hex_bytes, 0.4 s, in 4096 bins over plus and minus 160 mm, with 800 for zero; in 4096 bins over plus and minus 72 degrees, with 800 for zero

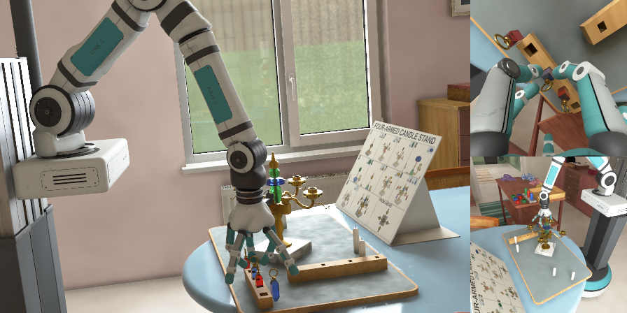R 3 464 1263, -2 99 10, 14 10 -99, 158, tips 0 -26 146, 22 -7 147, 69 95 129, -69 95 129, -21 -7 146. Base. Camera 543, -2 17 99, 100 9 0

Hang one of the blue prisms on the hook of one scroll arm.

7FE7FE8E58017FA800003800800800800800800800800800800800800800800800800800800
